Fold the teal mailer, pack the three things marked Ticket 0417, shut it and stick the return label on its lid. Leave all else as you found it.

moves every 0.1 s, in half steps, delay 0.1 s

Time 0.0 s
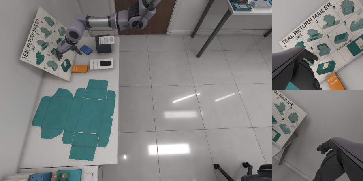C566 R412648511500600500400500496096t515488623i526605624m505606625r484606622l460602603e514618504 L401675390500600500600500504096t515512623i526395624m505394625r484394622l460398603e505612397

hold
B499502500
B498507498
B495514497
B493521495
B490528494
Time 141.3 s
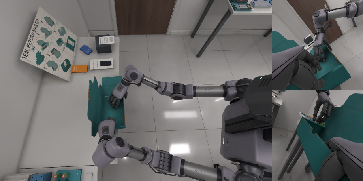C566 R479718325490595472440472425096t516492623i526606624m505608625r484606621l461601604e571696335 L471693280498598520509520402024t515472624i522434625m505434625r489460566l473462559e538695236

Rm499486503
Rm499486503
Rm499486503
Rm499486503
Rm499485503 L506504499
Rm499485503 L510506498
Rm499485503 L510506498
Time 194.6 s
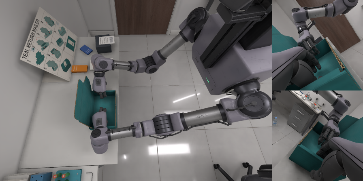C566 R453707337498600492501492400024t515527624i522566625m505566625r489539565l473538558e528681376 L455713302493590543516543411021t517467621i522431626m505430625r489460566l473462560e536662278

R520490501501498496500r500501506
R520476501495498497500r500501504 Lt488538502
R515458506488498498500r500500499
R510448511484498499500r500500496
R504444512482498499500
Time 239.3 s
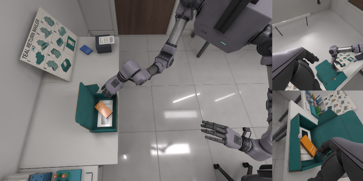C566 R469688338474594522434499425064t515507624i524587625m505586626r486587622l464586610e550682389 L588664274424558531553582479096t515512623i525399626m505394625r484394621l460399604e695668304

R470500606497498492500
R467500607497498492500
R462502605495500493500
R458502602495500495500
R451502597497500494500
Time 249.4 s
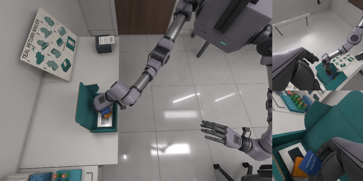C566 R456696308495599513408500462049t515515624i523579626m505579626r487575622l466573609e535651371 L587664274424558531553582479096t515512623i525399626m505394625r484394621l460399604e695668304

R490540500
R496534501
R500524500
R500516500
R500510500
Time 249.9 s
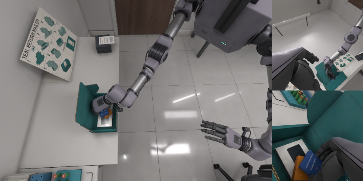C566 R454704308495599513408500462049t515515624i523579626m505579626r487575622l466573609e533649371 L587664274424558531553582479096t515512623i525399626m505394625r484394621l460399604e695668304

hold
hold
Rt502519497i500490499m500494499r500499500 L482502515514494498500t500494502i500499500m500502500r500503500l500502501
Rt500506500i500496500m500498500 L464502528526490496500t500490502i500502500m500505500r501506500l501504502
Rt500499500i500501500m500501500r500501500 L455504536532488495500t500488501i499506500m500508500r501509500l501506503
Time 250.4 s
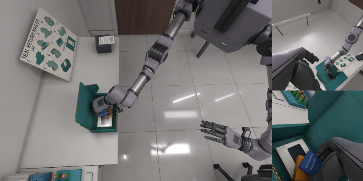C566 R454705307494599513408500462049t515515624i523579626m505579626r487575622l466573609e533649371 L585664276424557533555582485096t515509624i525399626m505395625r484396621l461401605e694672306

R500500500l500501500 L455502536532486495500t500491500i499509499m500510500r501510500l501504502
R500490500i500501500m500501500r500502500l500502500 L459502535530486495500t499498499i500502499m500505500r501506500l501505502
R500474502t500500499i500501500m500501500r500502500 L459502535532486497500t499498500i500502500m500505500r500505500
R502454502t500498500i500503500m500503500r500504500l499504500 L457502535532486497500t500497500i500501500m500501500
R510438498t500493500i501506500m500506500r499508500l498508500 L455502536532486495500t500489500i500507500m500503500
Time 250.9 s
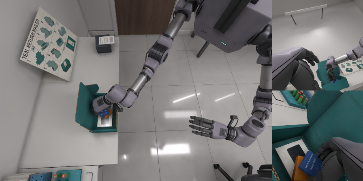C566 R454701308495599513408500462054t515512624i524581626m505581626r487577621l466575609e534650371 L573665285422549539558580516077t515499625i525407626m505406625r485407621l463409608e686684316

R535436501r499509500l498509500 L457502535530486495500t500500499i500502500
R561442502t500497500i500503500m500503500 L461502533528486496500t500503500m500502500
R581452511494494499500 L477502522518492497500i500498500
R582460521487488496500l499503500 L493500507508496499500m500501500
R564472532481482493500
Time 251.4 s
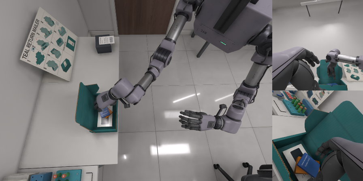C566 R467686309494599509409498459065t515507624i524587626m505587626r486586621l464585609e546664373 L564665293420543542558571539074t515498625i524409626m505408625r485408621l463409608e674695329

R542478536477476494500
R524482539473474494500
R516482538473474494500
R512484537475476494500
R510486535472476492500
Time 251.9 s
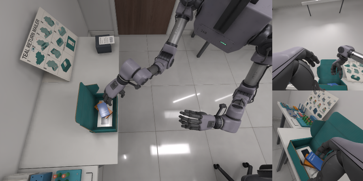C566 R477680318499599486419491442065t515507624i524587626m505587626r486586621l464587609e549678384 L564665292420543542558571539074t515498625i525409626m505408625r485408621l463409608e674695329

R508488537472474492500
R508488537473474494500 L498502502
R508486535473476494500
R508486535470476493500
R506488536470474493500
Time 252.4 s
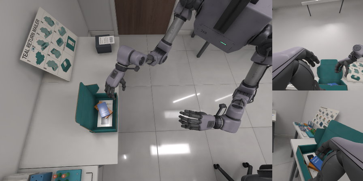C566 R480676326510592463433478429065t515507624i524587626m505587626r486586621l464587609e541687403 L564665292420543541558571539074t515498625i525409626m505408625r485408621l463409608e674695329

R506490536472474492500
R506488536472474492500
R508488535470476493500
R508488535470476493500
R506490536470476493500
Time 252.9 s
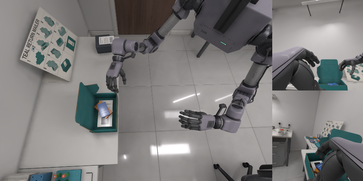C566 R482672334525580445449462422065t515507624i524587626m505587626r486586621l464587609e529688431 L564665292420543542558571539074t515498625i525409626m505408625r485408621l463409608e674695329

R505488534470474493500
R503488534470474493500
R504488536472476492500
R504490536472476492500
R503490534472476492500
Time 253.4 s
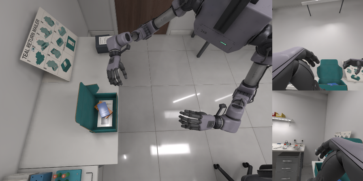C566 R485669343543563435465445424065t515507624i524587626m505587626r486586621l464587609e520679453 L564665292420543542558571539074t515498625i525409626m505408625r485408621l463409608e674695329

R503488532472476492500
R503488532470476493500
R501488530472478492500
R499492520483486495500
hold
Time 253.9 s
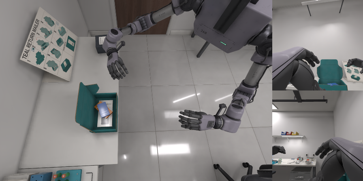C566 R488665351560544433477429433065t515507624i524587626m505587626r486586621l464587609e516674458 L564665292420543541558571539074t515498625i525409626m505408625r485408621l463409608e674695329

R500500500
hold
R500500500500500500500
hold
L500498500
L500496500
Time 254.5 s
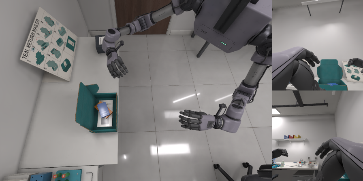C566 R488665351561543433477429434065t515507624i524587626m505587626r486586621l464587609e516674458 L564665292420543541558571539074t515498625i525409626m505408625r485408621l463409608e674695329

hold
hold
hold
B501501498
B505505493
B510512486
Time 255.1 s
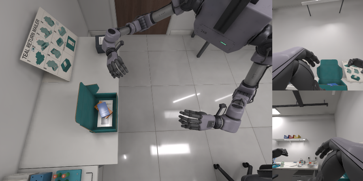C566 R487665352560543433477429434065t515507624i524587626m505587626r486586621l464587609e516674458 L563665292420543542559571539074t515498625i525409626m505408625r485408621l463409608e673695328

B516518478
B521524470
B526529463
B530534457
B536539451
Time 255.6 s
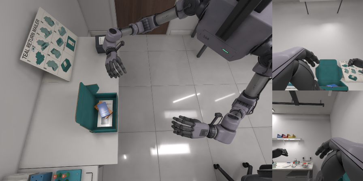C566 R483665351552543426469429437065t515507624i524587626m505587626r486586621l464587609e524674453 L552665283425543551563571532074t515498625i525409626m505408625r485408621l463409608e665695305

B539542446
B543546441
B546549436
B548550434
B549551433
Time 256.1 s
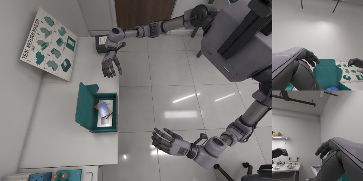C566 R475665349534543416456429445065t515507624i524587626m505587626r486586621l464587609e538674440 L527665268439543566568571517074t515498625i525409626m505408625r485408621l463409608e642695265

L498500500 B550552432
B551553431
B550552431
B548550434
B547550436
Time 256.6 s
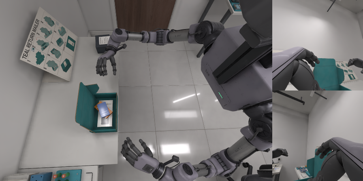C566 R465665350512543411444429458065t515507624i524587626m505587626r486586621l464587609e549674423 L495665259457543579570571500074t515498625i525409626m505408625r485408621l463409608e607695228

B545548439
B540543445
B536539449
B533536453
B528531460
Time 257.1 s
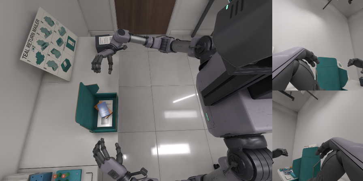C566 R458665353494543410436429470065t515507624i524587626m505587626r486586621l464587609e554674407 L469665257474543587569571485074t515498625i525409626m505408625r485408621l463409608e571695204

B523525468
B518520475
B512514482
B507509489
hold
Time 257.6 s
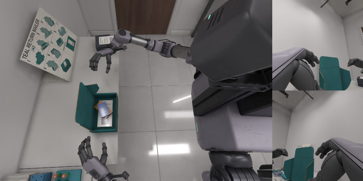C566 R455665355486543411434429476065t515507624i524587626m505587626r486586621l464587609e556674400 L457665258482543588567571480074t515498625i525409626m505408625r485408621l463409608e555695196

hold
hold
hold
hold
hold
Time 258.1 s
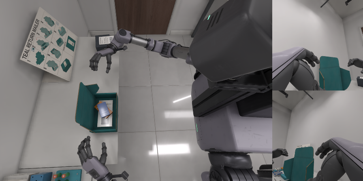C566 R455665355486543411434429476065t515507624i524587626m505587626r486586621l464587609e556674400 L458665258481543588567571480074t515498625i525409626m505408625r485408621l463409608e555695196

hold
R458500491500498498500t500499500i500501499m500501499r500502500l500501500 L457500499500500498500
R416500479499498496500t500496500i500504499m500505499r500505500l500502500 L417502499499498496500
R395496464499498496500t500496500i500504500l499503499 L400498510501498496500
R412498457501498496500m500503500r500503500 L419498525499498496500
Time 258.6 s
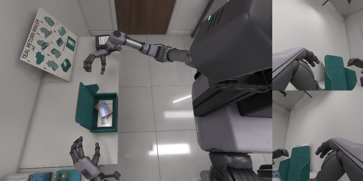C566 R441665351489543410433430475071t515504624i524590625m505591625r485590621l463589609e540676389 L444665259482543589569570480074t515498625i525409626m505408625r485408621l463409608e544694204

R453502449 L459502545
R487502441t500499500 L487502557500498500500
R505500444501502504500l499503499 L503502554499498504500
R512502447499500506500 L510500549499498508500
R511500458500500510500 L512500539500500510500
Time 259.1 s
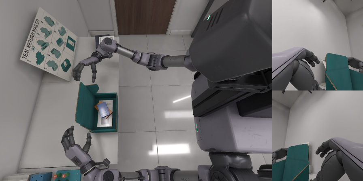C566 R436665337489543410434429474074t515502624i524591626m505591625r485591622l463589609e534680377 L439665271480543588568571481074t515498625i525409626m505408625r485408621l463409608e538695222

R517500465500500512500 L514500534500500512500
R522500474499502516500 L520500525499500516500
R528504483499500520500 L527502518500500522500
R535506488498498525500 L536508512500502526500
R541510493497496531500 L542510507501504532500
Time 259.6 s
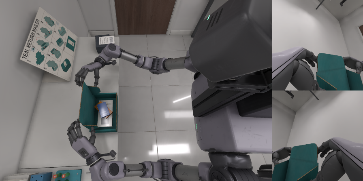C566 R442665330482540410447419475074t515502624i524591626m505591625r485591622l463590609e540685376 L445665278473539588554582480074t515498625i525409625m505408625r485408621l463409608e544698227

R544514499496496535500 L543514505499504535500
R545516501496494535500 L543516503499506535500
R543518501496492535500 L543520503499508535500
R541520502497490535500 L539520504501510534500
R539522502497490535500 L539524502499512535500t500499499
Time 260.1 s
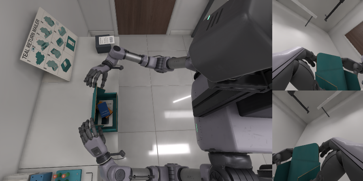C566 R453669330476530408476406475074t515502624i524591626m505591625r485591622l463590609e547687379 L456669278467530590525594477075t515498625i525408625m505408625r485408621l463409608e553700220

R539526502497488535500 L537526502499512535500
R537528502497486533500i500501500 L535528503499514533500
R535530501499484533500 L533530503497514533500i500502500
R531530501501484532500 L531532501495516533500
R529532501501484534500t501500500 L529534501495516531500t501500501
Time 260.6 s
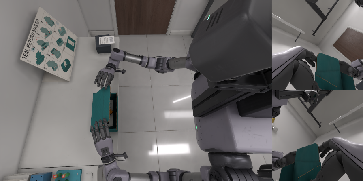C566 R463676331479522405509403476074t515502624i525592625m505591625r485591622l463590609e547687378 L465676279470522593492596474074t515497624i525409625m505408625r485408621l463409608e553700215

R528536500503484534500t501500501 L526534500495518531500
R526534498503484530500 L524532500495516529500
R514520500503488518500 L514520500497510519500
R506508499 L506508501
Rt501507500i500496500m500497500r500496500l501497501
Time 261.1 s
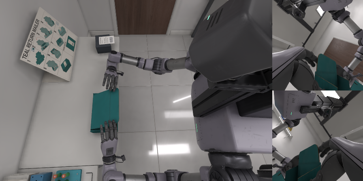C566 R468682331484520403532408476075t515502625i525592625m505591625r485591622l463590609e543686376 L470682279475520595470592473074t515498624i525409625m505408625r485408621l463409608e551699215

Rt501516500i499491500m500495500r500495500l500499500
R500498502499500496500t501520500i499490501m500495500l500499500 Lt501501500i500498500m500498500r500498500l500498499
R492482515500506488500t500509500i500496501m500500501r500501500l499503499 Lt501502500
R488462524502512477500t500491500i501506500m500508500r499508501 Li500498500
R493444507510516474500t499479499i501514499m500512500r499512500l498507498 Li500499500l500500501
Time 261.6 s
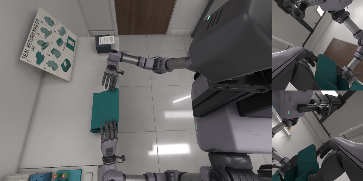C566 R466678333482522404523406474060t516514625i524587626m505590626r485590622l463588609e545686379 L470682279475520595471592473077t515499624i525408625m505407625r485406621l462407607e551699215

R500436478518516475500t499481499i501512499r499510500l498508497 Ll500501501
R504432459525514478500m500505500l498507497 Ll500501500
R501432455527514477500i500502500 Lt500501500
R501432455527516477500t501500500 Ll500499500
R503436453525516480500t501503501 Ll500501501
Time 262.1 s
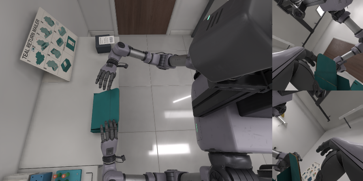C566 R466662325478547415498412452091t514493624i525599625m505599625r485599622l461597606e551685384 L470682279475520595471592473078t515500624i525406625m505407625r485406621l462408608e551699215

R504442449525514480500 Ll500501501
R505450442521514482500 Ll500499500
R509470430514510488500
R514494421
R517508416502502500500
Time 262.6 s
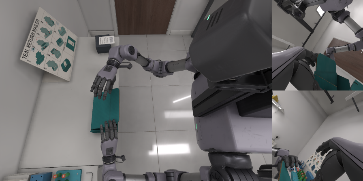C566 R468653309478563425482422440089t515495625i525599626m505599625r485600622l461597606e545692365 L470682279475520595471592473079t515500624i525406625m505407625r485406621l462408608e551699215

R520512422
R523518440 Li500501501
R526526461 L500500500l500499500
R530532483 L500496490501498496500i500502500
R528532496 L498490478503496491500t499499500i500499500r500501500l500501500
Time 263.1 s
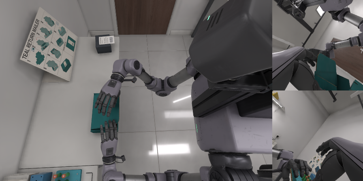C566 R474659295477563426481422440089t515495625i525599626m505599625r485600622l461597606e550698341 L470682278475520595472592473079t515500624i525407626m505407625r485406621l462407608e551699214

R518520499 L499488470502494489500t500494501i500501500m500502500l500501500
Rt501499500 L497488470503494491500t500499500m500500499r500500501l500499500
L497494482i500501500m500499500l500500501
Rt502498499 L499498494m500499500l500500501
Ll500501500
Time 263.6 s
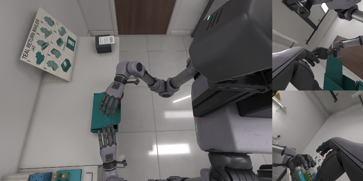C566 R476661295477563426482422440089t514495625i525599626m505599625r485600622l461597606e553699341 L469680273473520594478594474077t515499625i525407626m505406625r485406622l463408608e553698207

Lr500500499l500499500
hold
hold
R502502500
hold
hold
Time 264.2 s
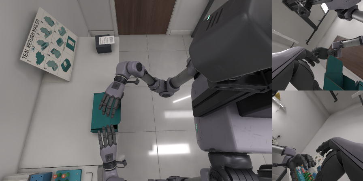C566 R477662295477563426482422440090t515494624i525599626m505599625r485600622l461597606e553699341 L469680273473520594478594474077t515499624i525407626m505406625r485406621l462408608e553698207

R502500500
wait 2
R506508499 L485502496487502492500t500497500i500502500m500504500r500505500l500501500
R510516500t502498501 L469502495473504484500t500493500i500505500m500507500r501508500l501504501
R510520500 L460500492469506481500t500490500i499508500m500510500r501510500l501507501
R510520500 L460502492468506479500t500489500i499510500m500510500r501510500l502509501
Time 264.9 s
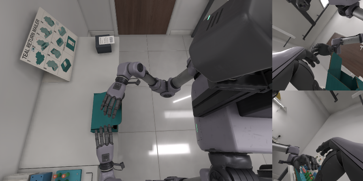C566 R478664295477563426482422440090t516494625i525599626m505599625r485600622l461597606e556700341 L464681272478536591486591461065t515493625i524412626m505413625r486414621l463412609e547696207

R510518500 L461504494468504479500t500489500i499510500m500511500r501511500l502509501
R512518500t500499500 L461502494469504481500t500490500i499510500m500511500r501511500l502509500
R511520502 L461500494469504481500t500491500i499510500m500511500r501506500l502510500
R510520500 L459500495467504481500t500496500i499506499m500505500r500504500l501504500
R508520501t500498499 L459504498467504483500t500497500i499506499m500503500r500503500l501504500
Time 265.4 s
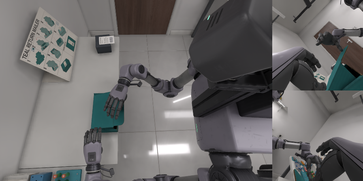C566 R481669295477563426482422440089t515495625i525599626m505599625r485600622l461597606e562701341 L454683269491564577500577436035t515479625i523428626m505430625r487427621l466426609e533691212

R508520501 L458506501469506483500t500501500i500502500m500501500l501503500
R509522503 L451510512469506481500t500493498i500505499m500502499
R508520501 L447516525471504482500t500499500i500501500m500501500l500501500
R506520501 L451526546480502489500t500496500i500502500l500501500
R508522501 L459536561t501490498i500505499m500503499
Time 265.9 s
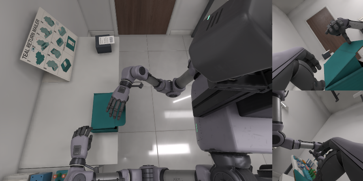C566 R483674295477563426482422440089t515494624i525599626m505599625r485600622l461597606e566702342 L442687274506581559507559419029t515476624i522432625m505431625r487430621l467429609e516682225

R508522501t500498499 L464542569t500499500i500500501m500501500
R508520501 L466544568t500503501i500497501m500499501
R504520501 L473544559m500498501
R504522499 L483546547
R504522499 L494548537
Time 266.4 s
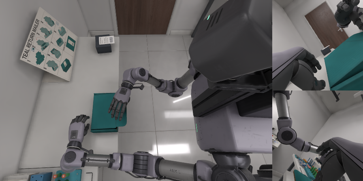C566 R484680295477563426482422440090t515494624i525599626m505599625r485600622l461597606e570702342 L434699290506581558507558419029t515475625i522431626m505431625r487430621l467430609e510675238

R506522499 L501544530
R504522501t500498500 L507532521
R504520499 L514520514
R502512500
L504502501
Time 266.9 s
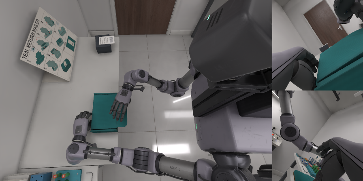C566 R485685295477563426482422440090t515494624i525599626m505599625r485600622l461597606e573703342 L436706295505581558507558419029t515475625i522430626m505431625r487430621l467430609e512676241

hold
Rt500499500
Li500500499
hold
R500506500t500499500
R500518500
R500528500
